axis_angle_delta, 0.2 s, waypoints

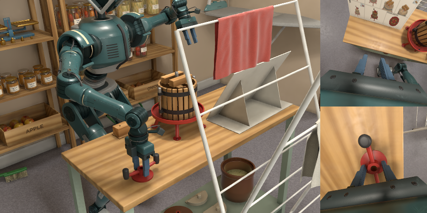R 544 -451 28, 0 0 -100, 96 -29 0, 45. L 345 315 284, 40 -11 -91, -27 -96 0, 36. Base. Camera 1204 -1293 768, -51 75 -42, 84 54 -5

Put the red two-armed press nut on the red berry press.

right position: 0.0 0.0 0.0; gripper: 0.5
base: 0.0 0.0 0.0
